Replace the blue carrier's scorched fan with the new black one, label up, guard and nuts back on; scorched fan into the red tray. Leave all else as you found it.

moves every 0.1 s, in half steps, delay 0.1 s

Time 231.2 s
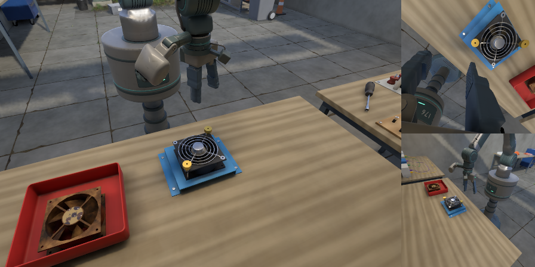C543 R499589377500600499438499422070e465459438

R483482532
R490490519
hold
hold
hold
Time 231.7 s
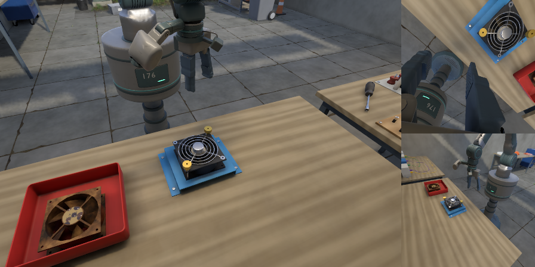C543 R495585383500600500438500422070e462455443

R499496501
hold
hold
hold
hold
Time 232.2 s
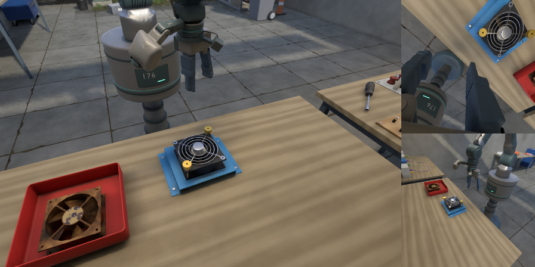C543 R495585383500600500438500422070e462455443

hold
hold
hold
hold
hold
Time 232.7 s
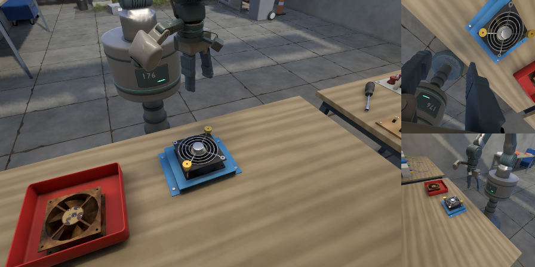C543 R495585383500600500438500422070e462455443

done
